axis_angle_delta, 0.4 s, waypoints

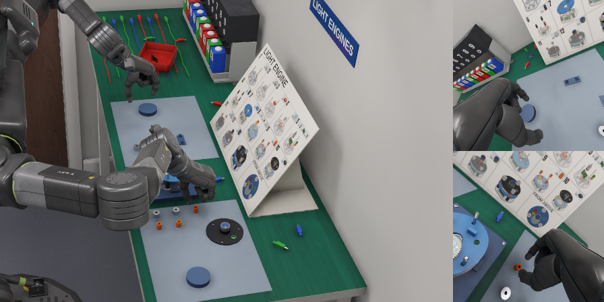R 522 -145 45, 0 0 -100, 100 9 0, 11, tips 15 29 124, 15 65 126, 7 44 75, -10 40 66, -21 39 60. L 443 245 112, 0 0 -100, -94 -34 0, 40, tips 15 -9 124, 15 -84 125, 7 -44 75, -9 -40 66, -21 -39 59. Base. Camera 163 -1469 1246, 24 76 -60, 97 -25 8

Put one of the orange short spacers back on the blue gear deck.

right position: 0.0 0.1 -2.8; rotation: -0.16 0.97 0.16 0.2; gripper: 1.0; thumb: 0.0 0.0 0.0; index: 0.0 0.0 0.0; middle: 0.0 0.0 0.0; ring: 0.0 0.0 0.0; little: 0.0 0.0 0.0
left gripper: 3.9; thumb: 0.0 0.0 0.0; index: 0.0 0.0 0.0; middle: 0.0 0.0 0.0; ring: 0.0 0.0 0.0; little: 0.0 0.0 0.0
base: 0.0 0.0 0.0
